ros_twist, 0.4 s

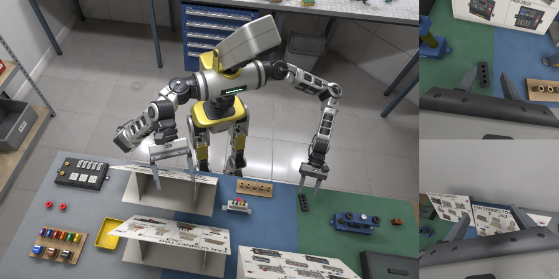R 499 -338 487, 82 -4 -57, -5 -100 0, 89. L 530 226 84, 62 -40 -68, -53 -85 1, 53. Base. Camera 842 -367 1229, -51 19 -84, 31 95 3

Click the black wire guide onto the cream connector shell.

right_twist: {linear: {x: 0.000, y: 0.000, z: 0.000}, angular: {x: 0.00, y: 0.00, z: 0.00}}
right_gripper: {position: 0.089}
left_twist: {linear: {x: 0.013, y: 0.002, z: -0.068}, angular: {x: 0.03, y: 0.03, z: 0.56}}
left_gripper: {position: 0.053}
cmd_vel: {linear: {x: 0.000, y: 0.000}, angular: {z: 0.000}}
